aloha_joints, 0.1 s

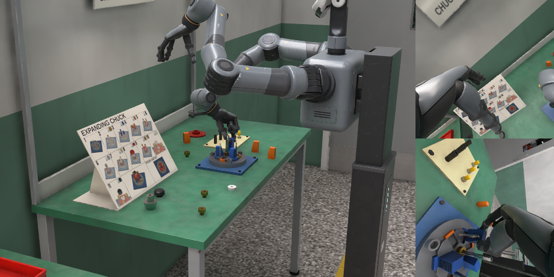R joints 97 24 -112 76 127 -99 151, 483 -82 99, -50 17 -85, -25 -97 -5, 11, tips 17 27 123, 25 63 125, 6 45 63, -14 43 56. L joints 75 69 -37 113 74 -98 56, 578 184 467, 0 0 -100, -100 0 0, 96, tips 17 13 122, 29 -106 123, 6 -107 125, -18 -107 121. Torso joints 697. Base. Camera -458 1934 813, 44 -84 -31, -89 -46 0
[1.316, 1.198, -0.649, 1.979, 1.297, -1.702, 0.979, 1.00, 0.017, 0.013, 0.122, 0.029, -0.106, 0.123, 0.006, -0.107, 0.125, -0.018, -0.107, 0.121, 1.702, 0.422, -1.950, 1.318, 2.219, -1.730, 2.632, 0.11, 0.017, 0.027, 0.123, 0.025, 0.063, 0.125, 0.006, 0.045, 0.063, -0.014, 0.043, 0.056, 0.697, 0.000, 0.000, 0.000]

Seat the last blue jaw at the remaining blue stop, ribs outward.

[1.315, 1.199, -0.648, 1.979, 1.298, -1.701, 0.978, 1.00, 0.017, 0.013, 0.122, 0.029, -0.106, 0.123, 0.006, -0.107, 0.125, -0.018, -0.107, 0.121, 1.693, 0.410, -1.949, 1.312, 2.207, -1.719, 2.627, 0.00, 0.019, 0.037, 0.121, 0.024, 0.053, 0.122, 0.006, 0.045, 0.063, -0.013, 0.043, 0.056, 0.697, 0.000, 0.000, 0.000]
